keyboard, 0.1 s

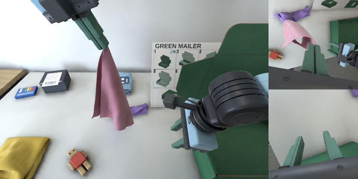R 121 355 197, -24 95 20, 12 -18 98, 40. L -72 114 284, 38 90 20, 90 -31 -32, 1. Base. Head 0 41. Camera 1275, 0 66 75, 100 0 0

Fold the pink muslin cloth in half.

L> a1 r1 k2 q3 x1
